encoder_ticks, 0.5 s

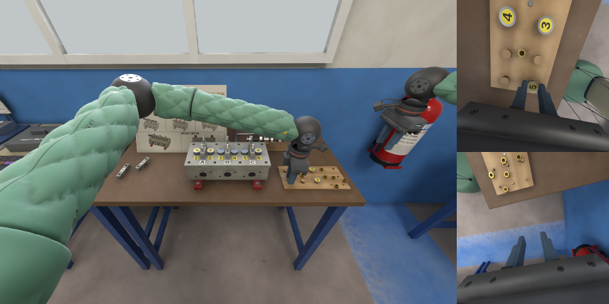R joints -37 104 35 110 99 -83 -61, 653 -563 152, 0 0 -100, 100 -1 0, 31. L joints 94 6 -101 103 -89 79 4, 596 -237 34, 0 0 -100, -100 5 0, 22. Torso joints 562. Base. Head 0 39. Camera 147 -7 532, 77 0 -64, 0 -100 -1
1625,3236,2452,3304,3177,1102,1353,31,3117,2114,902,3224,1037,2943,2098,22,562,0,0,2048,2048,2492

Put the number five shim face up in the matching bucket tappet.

1620,3234,2460,3305,3176,1098,1353,31,3167,2182,940,3258,1091,2982,2066,0,562,0,0,2048,2048,2492
